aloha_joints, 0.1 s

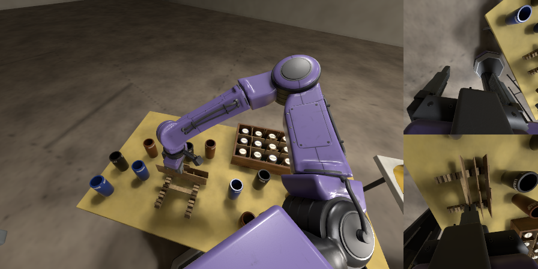R joints 119 33 53 117 -55 -73 50, 420 -103 157, 1 0 -100, 69 -72 0, 2. L joints 170 89 28 123 -29 -133 84, 379 377 302, 0 0 -100, 0 -100 0, 94. Torso joints 768. Base. Head -29 49. Camera 119 -38 701, 58 -32 -75, -48 -87 0
[2.973, 1.555, 0.497, 2.145, -0.512, -2.329, 1.466, 1.00, 2.082, 0.569, 0.931, 2.045, -0.968, -1.274, 0.866, 0.02, 0.768, 0.000, 0.000, 0.000, -0.506, 0.850]

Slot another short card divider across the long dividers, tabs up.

[2.973, 1.550, 0.497, 2.146, -0.511, -2.324, 1.467, 1.00, 2.237, 0.734, 0.892, 2.119, -0.845, -1.379, 0.915, 0.00, 0.768, 0.000, 0.000, 0.000, -0.505, 0.850]
